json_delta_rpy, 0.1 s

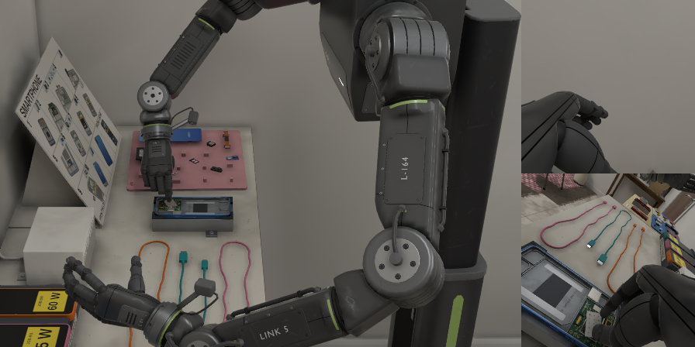R 398 -252 58, -12 2 -99, 12 99 0, 3, tips 12 28 104, 13 51 105, 5 37 61, -8 34 54, -18 33 49. L 510 270 249, 30 -94 17, -91 -34 -23, 81, tips 13 10 103, 18 -89 104, 3 -89 105, -11 -90 102, -24 -88 86. Base. Camera 450 1328 971, -13 -87 -48, -99 14 3

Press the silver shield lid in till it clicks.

{"right": {"grip": 0.05}}
